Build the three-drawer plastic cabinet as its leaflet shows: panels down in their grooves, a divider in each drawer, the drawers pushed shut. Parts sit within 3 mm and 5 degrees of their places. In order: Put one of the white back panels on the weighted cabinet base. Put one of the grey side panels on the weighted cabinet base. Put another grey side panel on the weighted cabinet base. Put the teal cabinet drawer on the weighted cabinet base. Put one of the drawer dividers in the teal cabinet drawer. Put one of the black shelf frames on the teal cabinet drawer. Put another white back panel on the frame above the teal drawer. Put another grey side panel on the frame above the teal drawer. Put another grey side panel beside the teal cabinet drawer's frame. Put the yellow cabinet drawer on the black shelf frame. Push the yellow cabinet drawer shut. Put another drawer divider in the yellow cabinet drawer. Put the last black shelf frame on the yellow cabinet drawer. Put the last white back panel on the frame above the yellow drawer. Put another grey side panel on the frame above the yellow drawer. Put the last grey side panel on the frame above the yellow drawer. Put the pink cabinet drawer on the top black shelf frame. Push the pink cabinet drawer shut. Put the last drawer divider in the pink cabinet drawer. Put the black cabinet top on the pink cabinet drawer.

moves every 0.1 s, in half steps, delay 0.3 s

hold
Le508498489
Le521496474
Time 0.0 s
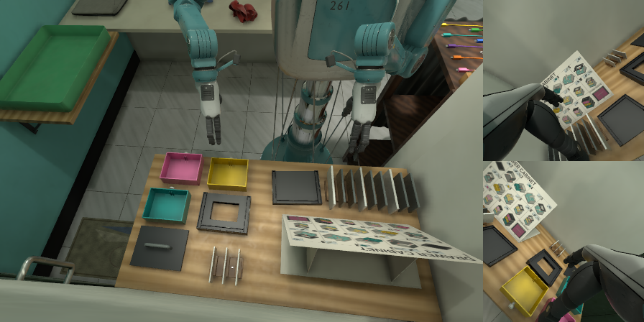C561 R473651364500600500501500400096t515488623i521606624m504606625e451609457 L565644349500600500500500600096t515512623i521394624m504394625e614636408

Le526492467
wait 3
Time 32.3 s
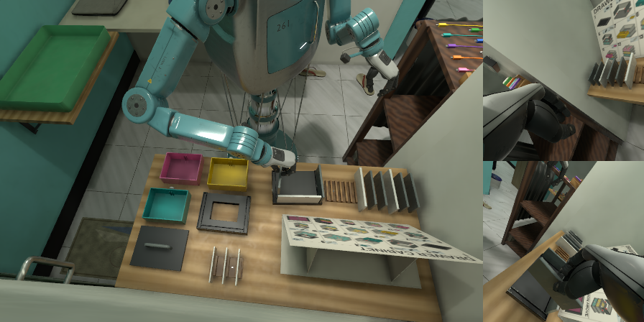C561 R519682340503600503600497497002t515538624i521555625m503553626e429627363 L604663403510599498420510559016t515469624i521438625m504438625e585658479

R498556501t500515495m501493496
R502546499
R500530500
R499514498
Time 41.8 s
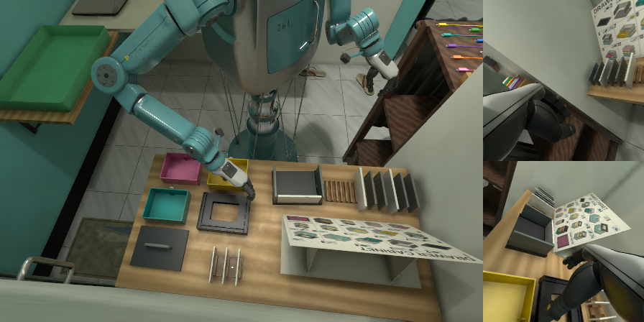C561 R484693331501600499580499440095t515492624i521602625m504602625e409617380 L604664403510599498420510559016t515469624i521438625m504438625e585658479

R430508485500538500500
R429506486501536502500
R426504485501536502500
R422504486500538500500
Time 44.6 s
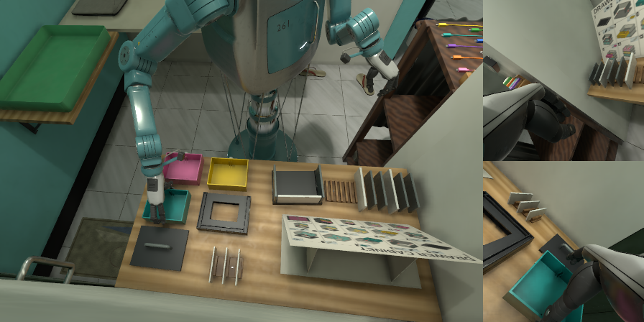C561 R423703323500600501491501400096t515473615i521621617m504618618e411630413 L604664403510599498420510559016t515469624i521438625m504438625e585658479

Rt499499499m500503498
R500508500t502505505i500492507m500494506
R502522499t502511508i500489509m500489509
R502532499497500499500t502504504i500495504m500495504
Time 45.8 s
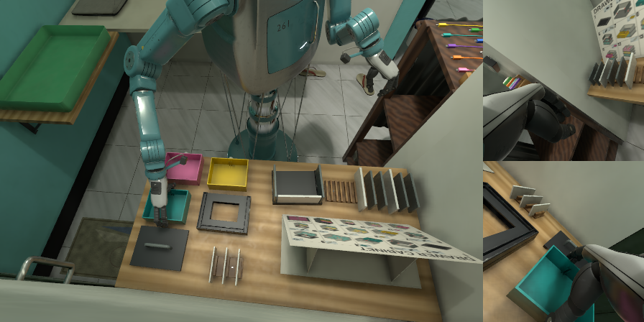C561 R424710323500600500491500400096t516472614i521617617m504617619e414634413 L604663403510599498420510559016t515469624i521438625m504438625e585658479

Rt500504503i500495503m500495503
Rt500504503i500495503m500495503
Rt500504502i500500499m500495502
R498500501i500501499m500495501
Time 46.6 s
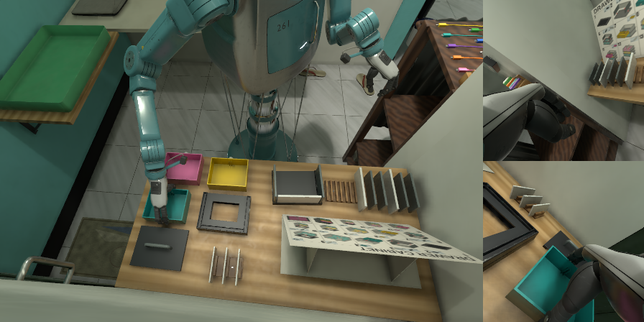C561 R424710323500600499491499400096t515481619i521610621m504607625e414634413 L604664403510599498420510559016t515469624i521438625m504438625e585658479

R500496500t500519505i500489503m500493501
R500482500i500489503m500492501
R502464499i499488504m500491501
R512450501m500490501
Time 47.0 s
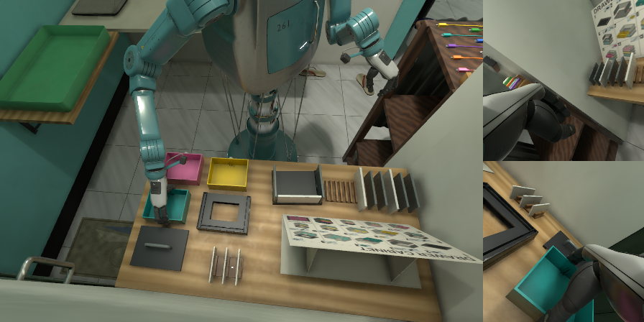C561 R424710323500600500491500400096t515483621i521608622m504607625e414634413 L604664403510599498420510559016t515469624i521438625m504438625e585658479

R527444505t499515503
R549446510
R570454513502498499500e504504509
R587462516502496499500e512514503
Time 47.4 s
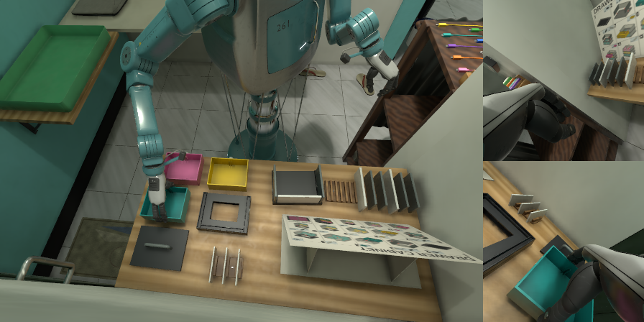C561 R425702323500600499491499400096t516485621i521610622m504608625e412631414 L604663403510599498420510559016t515469624i521438625m504438625e585658479

R597468517e520524499
R602474518499496498500t498514503i500485504
R604480517
R605484516501498497500
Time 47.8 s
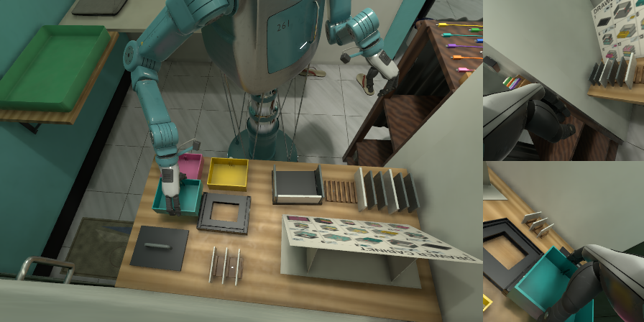C561 R441693326500600500492500400096t516485621i521610622m504608625e413632416 L604663403510599498420510559016t515469624i521438625m504438625e585658479

R607486515501498497500
R607490515
R608492517501500497500
R606494518500500496500
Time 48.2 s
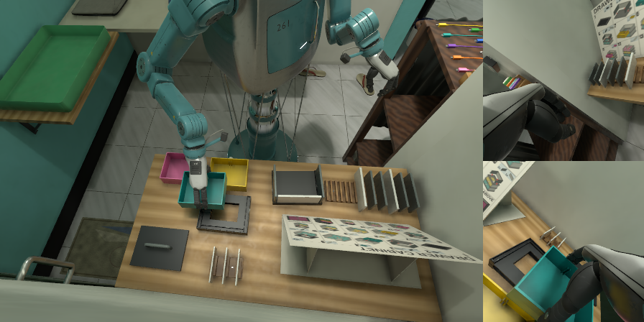C561 R463689329502600500494500400096t515485621i521609622m504608625e420641415 L604664403510599498420510559016t515469624i521438625m504438625e585658479

R606494518e564540476
R605496520
R604494523
R604492527
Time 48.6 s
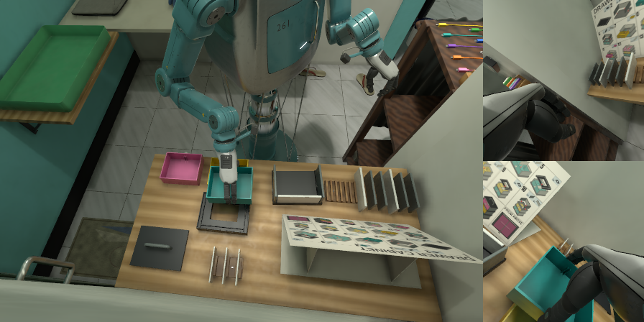C561 R486687333503600499494500400096t515485621i521609622m504608625e433650410 L604664403510599498420510559016t515469624i521438625m504438625e585658479

R605490529500498500500e579524484
R604488532e568514467
R603490535501498502500e562508454
R599492534501496502500e564506458
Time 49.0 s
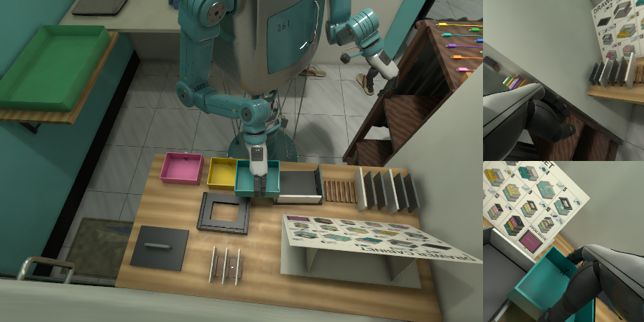C561 R508686338503600499494500400096t515485621i521609622m504607625e449658406 L604663403510599498420510559016t515469624i521438625m504438625e585658479

R593496535501496502500e572504479
R577504532501498502500e564504496
R559514525501498502500
R535524517
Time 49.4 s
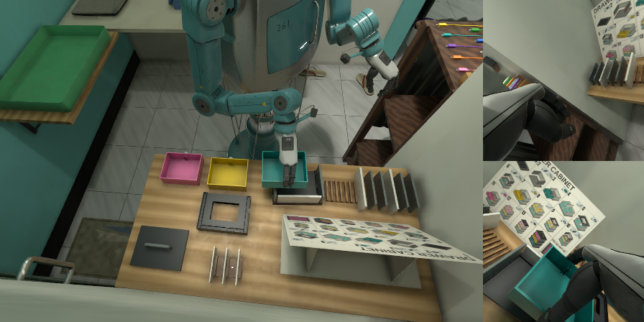C561 R529684345502600499496499400096t515485621i521609622m504607625e464660398 L604664403510599498420510559016t515469624i521438625m504438625e585658479

R517526507t498514503m501489502
R505518502
hold
hold
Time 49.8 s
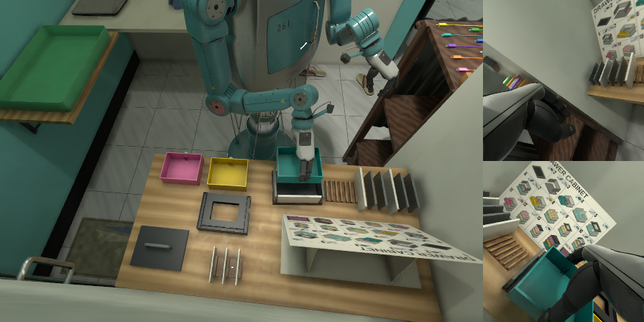C561 R540688349500600500497500400096t515485621i521609622m504607625e474661398 L604664403510599498420510559016t515469624i521438625m504438625e585659479

hold
hold
R500506500499500498500e493498495
R502514499500500496500e486498489
R502526499500500496500t499513503m500489501e481498483
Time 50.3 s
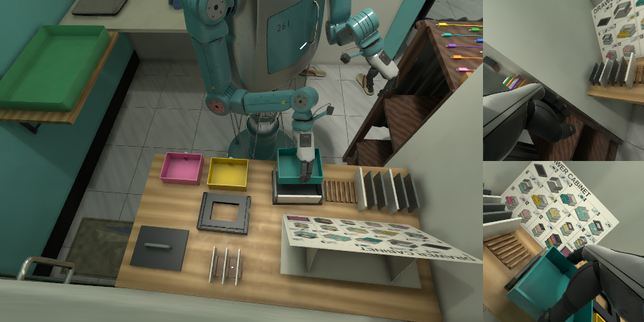C561 R540689349501600500497500400096t515485621i522609622m505607625e474661399 L604663403510599498420510559016t515469624i521438625m504438625e585659479

R502536499e480496476
R500542500e482494476
R498542501e487496486
R500536500
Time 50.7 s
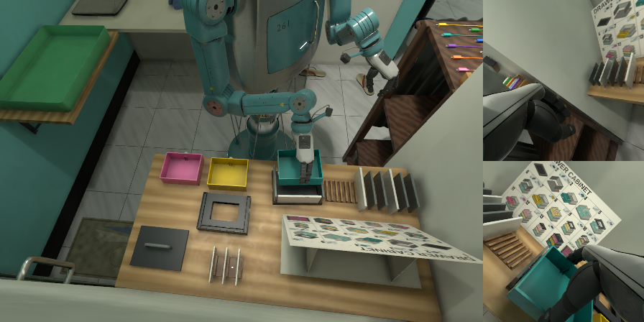C561 R541692349503600500497500400096t515484621i522609622m505607625e472660397 L604664403510599498420510559016t515469624i521438625m504438625e585658479

R500526500
R500514500
Rt500513503
hold
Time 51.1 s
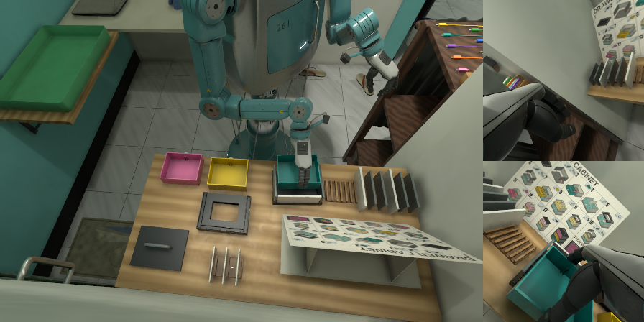C561 R541701349503600499497500400096t515484621i522609622m505607625e469660394 L604664403510599498420510559016t515469624i521438625m504438625e585658479

R500500500
hold
hold
hold
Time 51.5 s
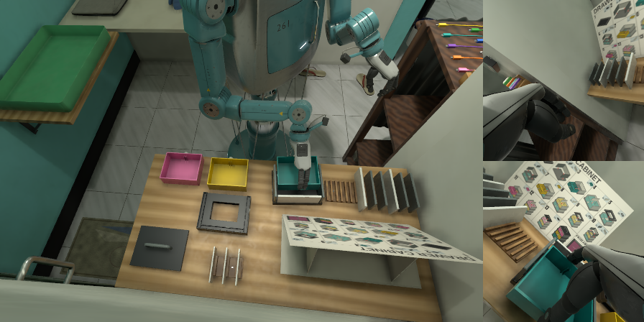C561 R541703349503600500497500400096t515484621i522609622m505607625e469660394 L604664403510599498420510559016t515469624i521438625m504438625e585658479

R498502501
R498506501
R497510499499500498500
R498510501
R497510499
R496506500
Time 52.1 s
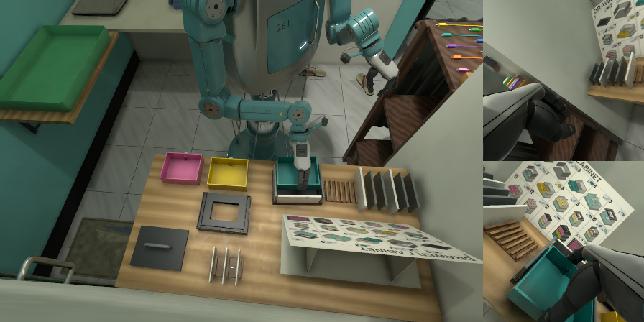C561 R540704349503600499497500400096t516484621i522609622m505607625e469660394 L604664403510599498420510559016t515469624i521438625m504438625e585658479

R496504500501500502500
R500504500500500504500
R504506500501500506500
R504506500501500506500e511498486
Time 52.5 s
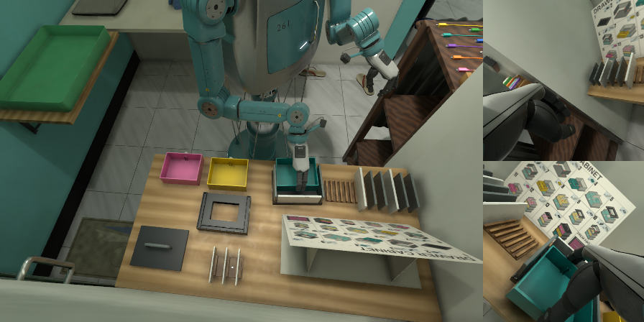C561 R540706349504600499497499400096t516484621i522609622m505607625e468660395 L604664403510599498420510559016t515469624i521438625m504438625e585658479

R504506500501500506500e506496480
R502506499e502496481
R503504501e498498487
hold
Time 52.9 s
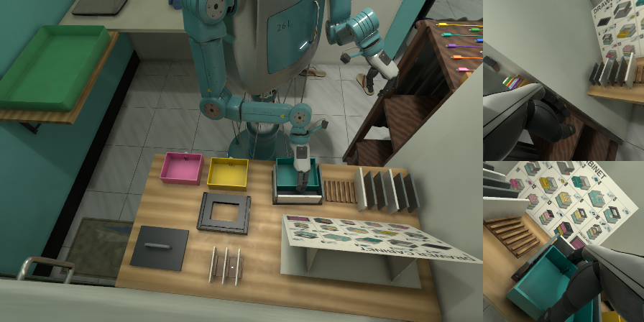C561 R540707349500600500497500400096t516484621i522609622m505607625e469660394 L604664403510599498420510559016t515469624i521438625m504438625e585658479

hold
hold
R500500500
hold
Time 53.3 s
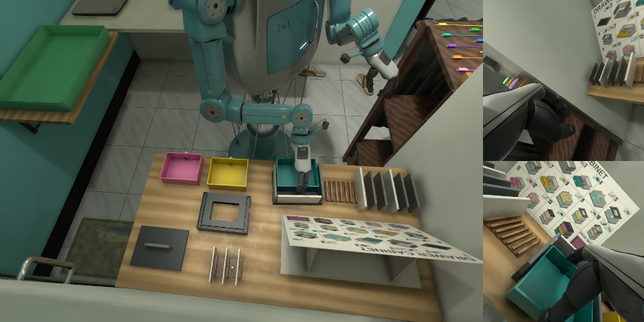C561 R540707349499600500497500400096t515484621i521609622m505607625e470659391 L604663403510599498420510559016t515469624i521438625m504438625e585658479

hold
hold
R500500500t500513503i499486504m499489502
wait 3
Rt500509502i500489503m500492501
Rt500503501i500496501m500497500
Rt500499500i500501500m500501500
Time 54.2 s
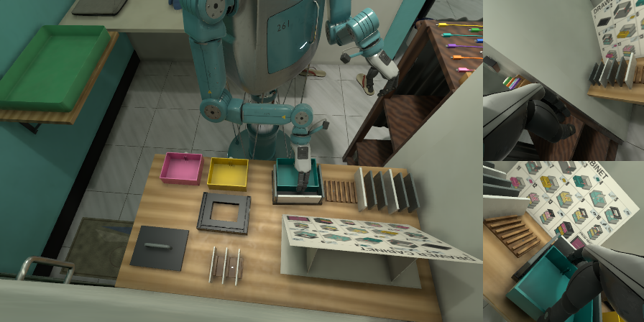C561 R540707349499600500497500400096t516484621i521609622m504607626e470659391 L604663403510599498420510559016t515469624i521438625m504438625e585658479

Rt499498499i500501499m500501499
Rt499498499i500502499m500502499
Rt500498498m500502498
Rt500496497i500505497m500506496
Rm500506496
Rt499499499i500502498
hold
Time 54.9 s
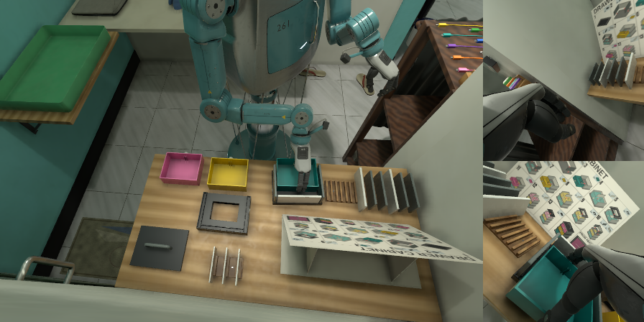C561 R540707349499600500497500400096t516480619i521612621m504610624e470659391 L604664403510599498420510559016t515469624i521438625m504438625e585658479

R498500501
R489494501495500498500
R482488500488500499500i500501500
R486488502486500498500
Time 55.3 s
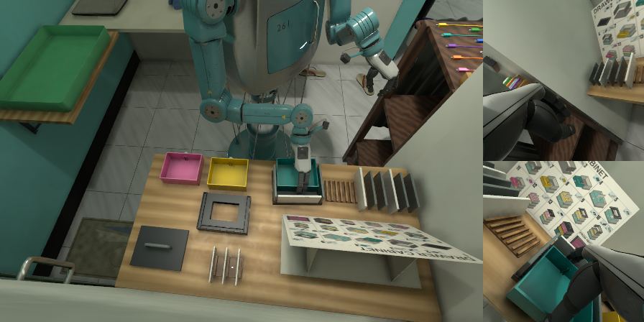C561 R540707349499600500497500400096t515478618i521614619m504615620e470659391 L604664403510599498420510559016t515469624i521438625m504438625e585658479

R493490503487500500500
R498492501487500500500
R498494501487500500500
R499494503487500500500
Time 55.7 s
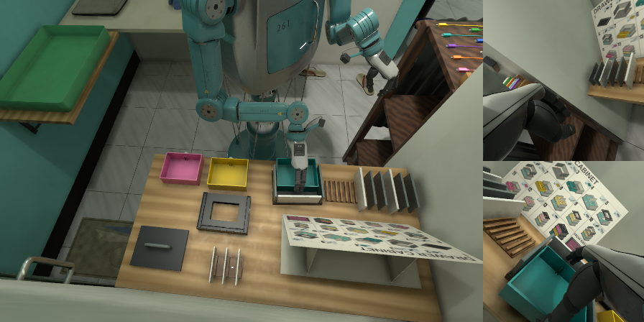C561 R538705349500600492497492400096t515478618i521615619m504615620e466659392 L604663403510599498420510559016t515469624i521438625m504438625e585658479

R499494503487500500500
R501496502487500502500
R501496497487500502500
R499496485
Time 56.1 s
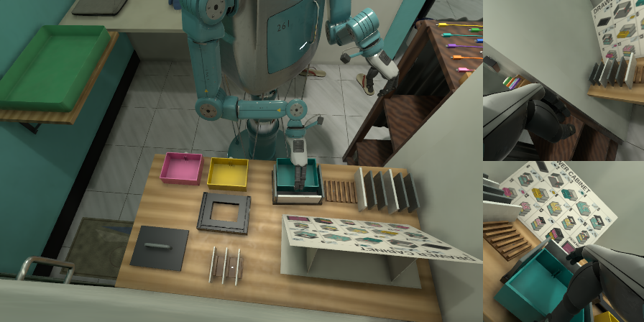C561 R538703349500598482497482402096t515478618i521615619m504615620e465659393 L604663403510599498420510559016t515469624i521438625m504438625e585658479

R500498473
R500500467
R500500471
R498500477
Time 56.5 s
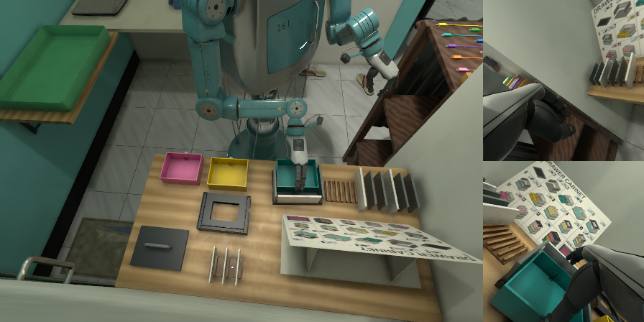C561 R537703347499597476497476403096t515478618i521615619m504615620e465660393 L604663403510599498420510559016t515469624i521438625m504438625e585658479

R498498483
R500500491
hold
hold
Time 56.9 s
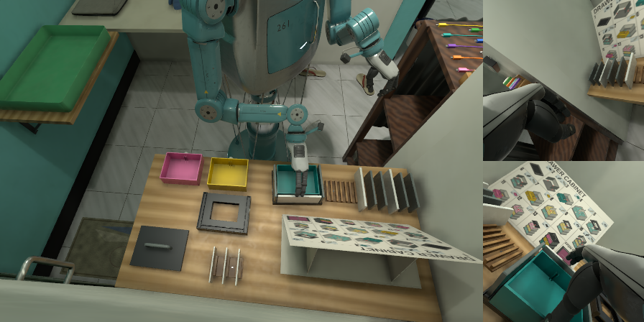C561 R537703341499597476497476403096t515478618i521615619m504615620e466659390 L604663403510599498420510559016t515469624i521438625m504438625e585658479

R500500500
hold
R500500500498500501500
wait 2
R501492506
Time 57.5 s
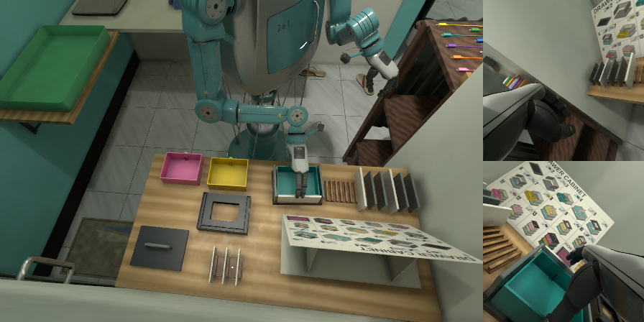C561 R537703340499597476497476403096t515478618i521615619m504615620e466659390 L604664403510599498420510559016t515469624i521438625m504438625e585658479

R502482513t500502502i500498502m500497502
R500472518t500508505i500492505m500491505e495500498
R499466521502498499500t500511506i500488507m500487505
R498454519503492501500t500513505i500485505m500487503
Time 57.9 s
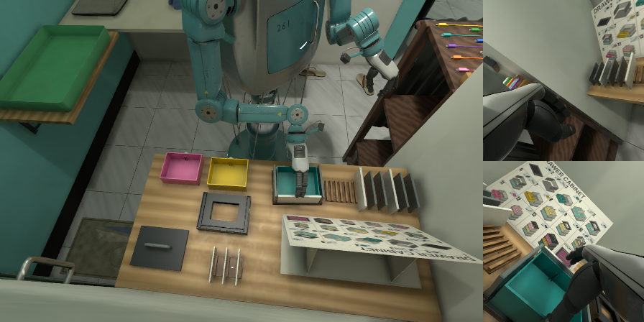C561 R537701341499597475497475403096t515478618i521615619m504615620e466659390 L604664403510599498420510559016t515469624i521438625m504438625e585658479

R496444515504488503500t500514503i500486503m500488501
R494448505504482505500i500488501m500488500
R494462496506478504500m500488500
R495478494504476503500t500502500i500493499m500488500
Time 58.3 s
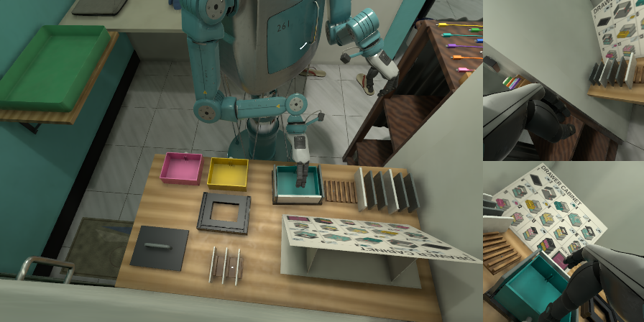C561 R537693345500597476501476403096t515490624i521601626m504602625e464659390 L604664403510599498420510559016t515469624i521438625m504438625e585659479

R497484495501476502500t500506500i500491500m500488500
R498476501501480502500t500511500i500490500m500488500
R495464504503484501500i500489500m500488500e482488477
R495462504503490501500t500510500i500490500m500488500e490490480
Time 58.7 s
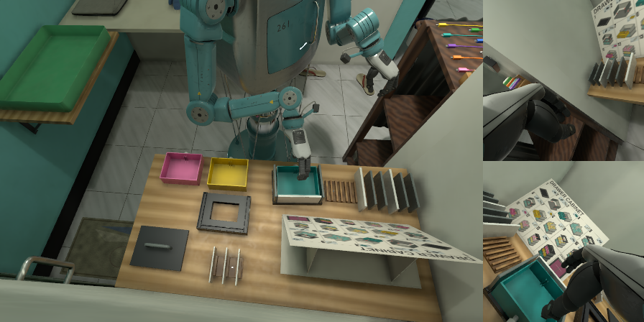C561 R536686345501598479517479404075t515498625i521590626m504587625e460657386 L604664403510599498420510559016t515469624i521438625m504438625e585659479

R496468506t500510500i500489500m500488500e498494487
R498480505500498500500t500510500i500487500m500488500e502498495
Rt500510500i500486500m500495500
Rt500511500i500493500m500494500
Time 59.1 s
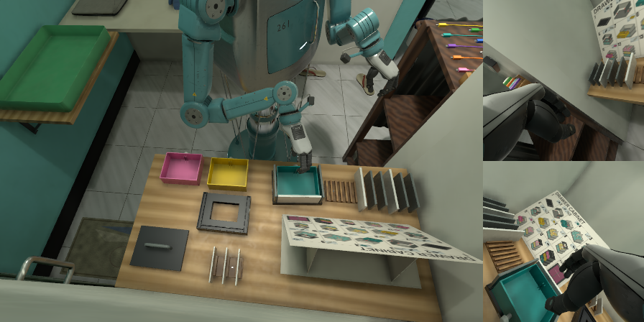C561 R535679346502598480527481406050t515510625i521577626m504573625e456655382 L604663403510599498420510559016t515469624i521438625m504438625e585658479

Rt500512500i500494500
Rt500512500
Rt500505498i500494498m500497499
Rt500502500i500499500m500499500
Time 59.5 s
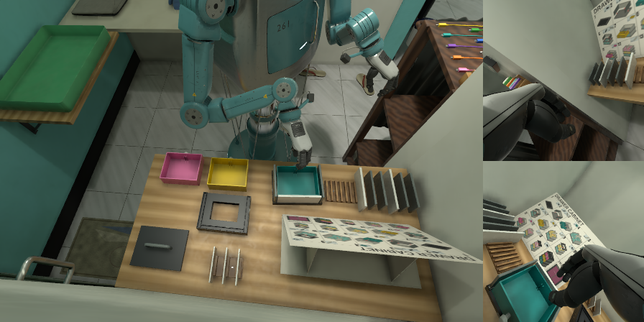C561 R535677346502598480528480406026t515522625i521564626m504563626e456654381 L604664403510599498420510559016t515469624i521438625m504438625e585659479

Rt500502500 B501496503
Ri500502500 B503486513
B507472527
B511459539
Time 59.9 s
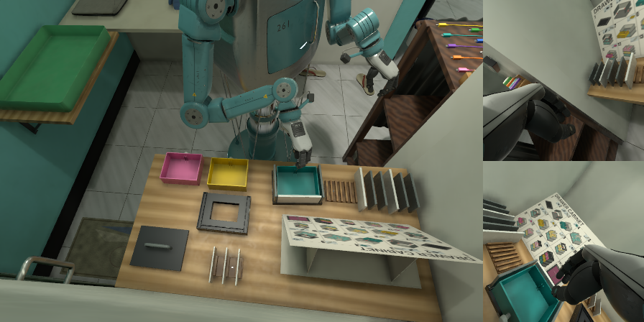C561 R535677346502598480528480406015t515530624i521560625m504560625e456654381 L604664403510599498420510559016t515469624i521438625m504438625e585659479

B514450547
B515446551
B515448550
B513454544
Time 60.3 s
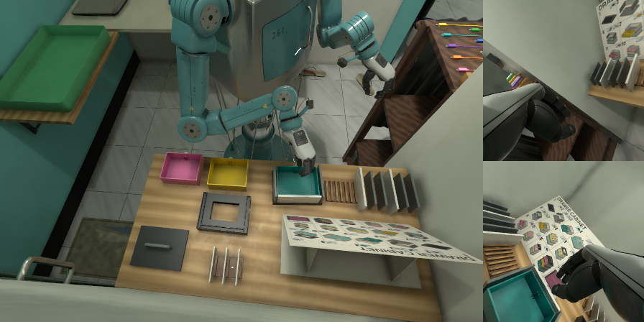C561 R537677337504598480536480409014t515532625i521561625m504561626e455654368 L600663400510599499415510551016t515469624i521438625m504438625e577659475

B510465534
B506478522
hold
hold
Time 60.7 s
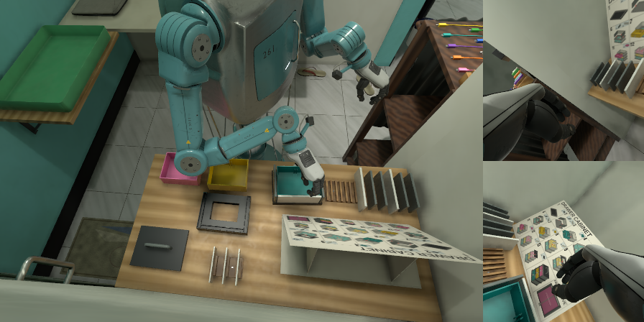C561 R541677323507598482549481415014t515532625i521561625m504561626e456654340 L594663393511599501408510538016t515469624i521438625m504438625e560659464

hold
hold
hold
hold
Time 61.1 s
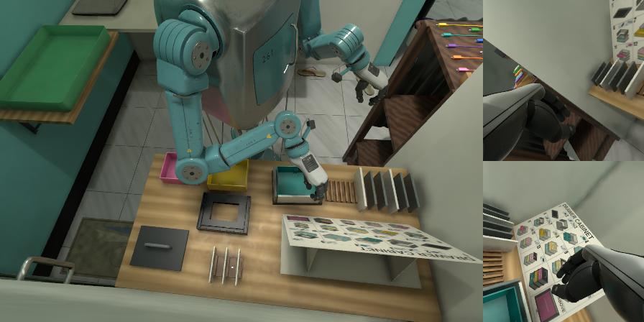C561 R542677321508598482551480416014t515532625i521561625m504561626e457654333 L594664393511599501407510536016t515469624i521438625m504438625e556659461

hold
R487498486501496502500
R474496468504492505500
R465482450509486509500
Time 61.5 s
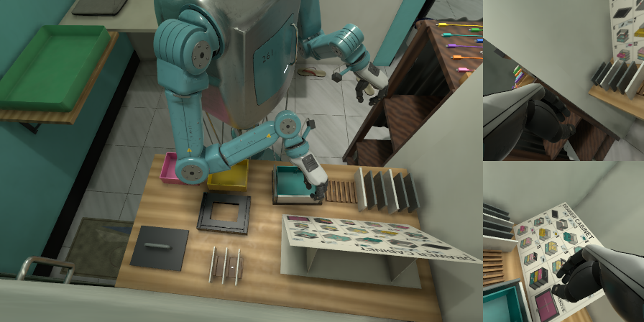C561 R542677321508598482551480416014t515532625i521561625m504561626e457654334 L593664393511599501407510536016t515469624i521438625m504438625e556659462

R461464443514480511500
R459448438517476512500
R457442439518474514500e457428425
R450440442518474514500
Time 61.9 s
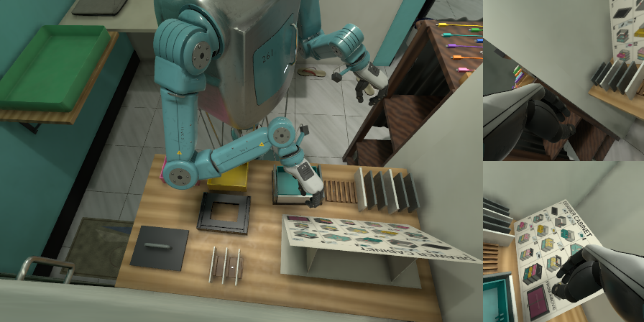C561 R536675314504599487558487420014t515532625i521561625m504561626e451651328 L593663393511599501407510536016t515469624i521438625m504438625e556659461

R439444447517472512500
R424454452517470507500
R415464457515470504500e403412496
R411480458512470501500e412456534
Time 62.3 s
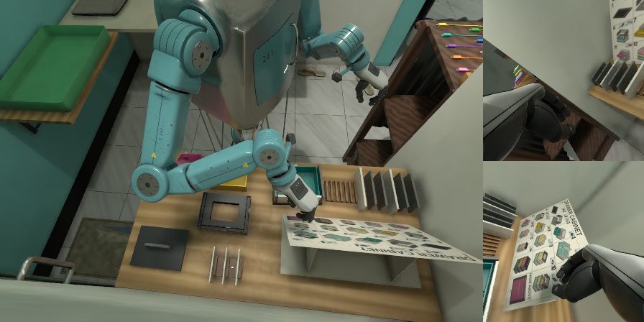C561 R526663301496600499573502432014t515532625i521561625m504561626e441636313 L594664393511599501407510536016t515469624i521438625m504438625e556658462

R412498456506470499500e428496557
R413518449503470496500
R418536444497468495500
R428552444495468494500
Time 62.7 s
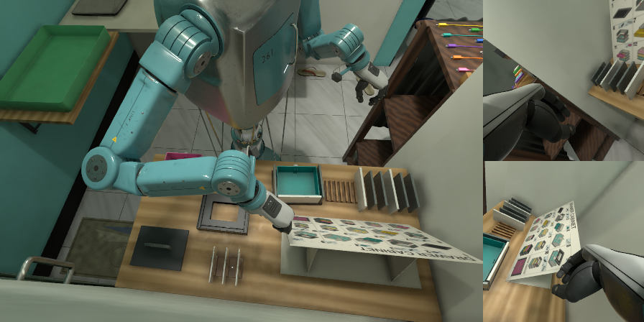C561 R508656293494600507586509450014t515532625i521561625m504561626e422620312 L593663393511599501407510536016t515469624i521438625m504438625e556658462

R440566445493470495500
R454578447493472495500
R464588453493474495500
R475594466494480496500
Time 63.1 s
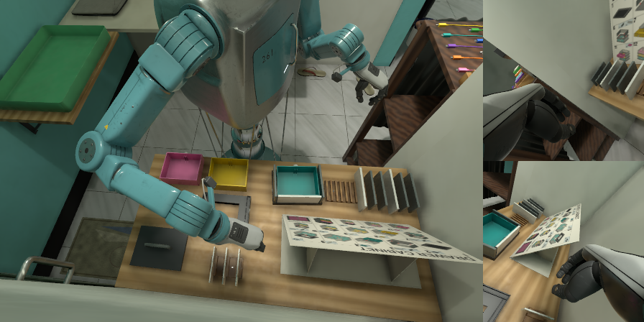C561 R492665281497600505596504471014t515532625i521561625m504561626e413623324 L593663393511599501407510536016t515469624i521438625m504438625e556658462

R484598477495484498500
R492592488
R498580496498496501500
R500560500
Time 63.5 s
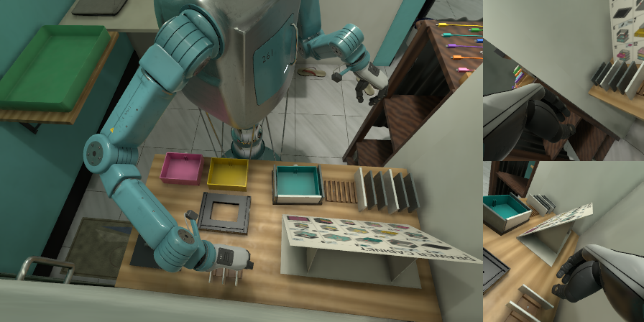C561 R485684272500600501599500487014t515532625i521561625m504561626e414627326 L593663393511599501407510536016t515469624i521438625m504438625e556658461

R500540500
R500520500
hold
R500500500
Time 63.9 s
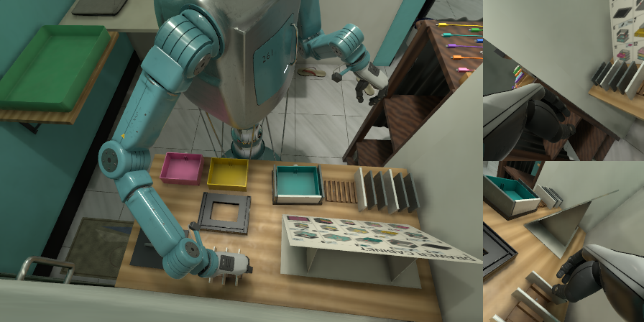C561 R484699271500600500600500490014t515532625i521561625m504561626e420633326 L593663393511599501407510536016t515469624i521438625m504438625e556658461

R500500500
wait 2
R501512502
R503524501
R503528501
R500526500t500504500i500499501m500497500
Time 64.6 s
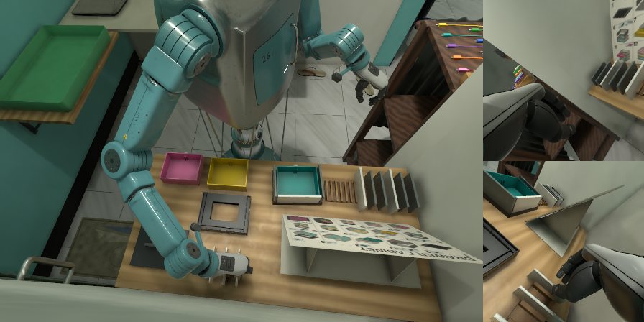C561 R484701271500600500600500490014t515532625i521561625m504561626e421634326 L593664393511599501407510536016t515469624i521438625m504438625e556658461

R500524500t500506500i500496501m500494500
R500520500i500496500
R500512500t500506500i500493500m500494500
Rt500505500i500493500m500494500
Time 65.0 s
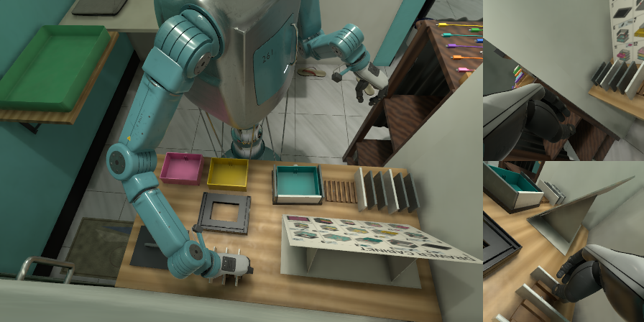C561 R485706271500600500600500490013t515533625i521561625m504560626e423636327 L593664393511599501407510536016t515469624i521438625m504438625e556658461

Rt500501500i500494500m500499500
Rt500506498i500497498m500498498
Rt501512495i500495497m501496497
Rt502519493i499492496m501494497
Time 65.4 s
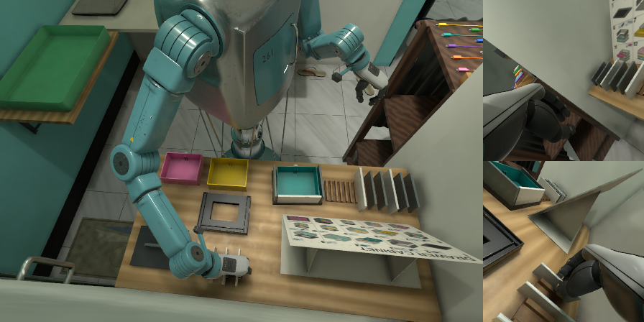C561 R485709271500600500600500490002t515538625i521555626m504554626e424637327 L593663393511599501407510536016t515469624i521438625m504438625e556658461

Ri499491496
Ri499490496
Rt501516494m500493497
R500490500
